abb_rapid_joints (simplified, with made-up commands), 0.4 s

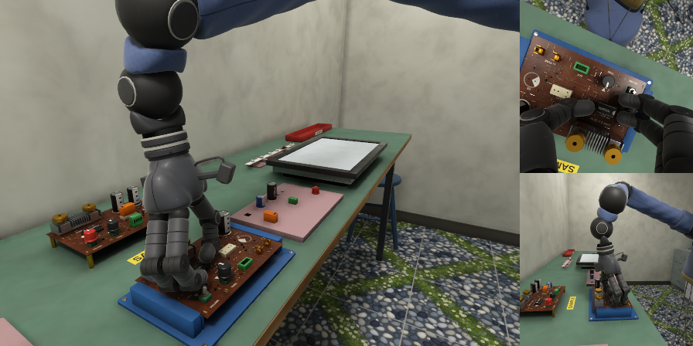R joints 112 -7 -109 92 -69 33 68, 604 261 37, -20 -5 -98, -50 86 5, 34, tips 0 -29 158, 15 27 160, -15 28 160. Torso joints 523. Camera 279 472 311, 65 -69 -31, -73 -69 -1
MoveAbsJ [112.1,-6.9,-108.7,91.7,-69.4,32.7,68.0], v10, fine, tool0;
g_MoveTo 34.3;
Set_thumb [0.0,-29.4,158.2];
Set_index [15.2,27.3,159.8];
Set_middle [-15.2,27.6,160.0];
Set_torso [523.2];

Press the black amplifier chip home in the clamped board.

MoveAbsJ [112.8,-6.8,-107.8,93.4,-69.0,30.0,69.9], v20, fine, tool0;
g_MoveTo 24.6;
Set_thumb [0.0,-25.1,158.2];
Set_index [15.2,22.5,159.8];
Set_middle [-15.2,22.5,160.0];
